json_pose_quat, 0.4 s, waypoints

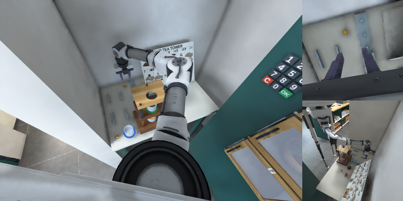R 823 287 881, 15 9 -98, 51 -86 0, 43. Base. Head 9 54. Camera 242 12 1449, 58 10 -81, 16 -99 0
{"arm": {"position": [0.823, 0.287, 0.881], "rotation": [0.023, -0.961, -0.264, -0.084], "gripper": 0.043}, "base": [0.000, 0.000, 0.000], "head": [0.163, 0.942]}

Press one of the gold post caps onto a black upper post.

{"arm": {"position": [0.858, 0.330, 0.804], "rotation": [0.027, -0.959, -0.264, -0.100]}}
